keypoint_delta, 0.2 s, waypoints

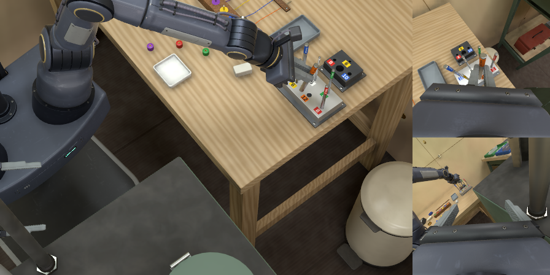R -375 1145 480, 94 28 20, 8 39 -92, 110. L 183 1252 820, 70 71 6, 0 8 -100, 11. Camera 1383, -4 88 47, 100 4 0

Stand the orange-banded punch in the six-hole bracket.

R500500500500500500500500500 L495519500523474514520478492
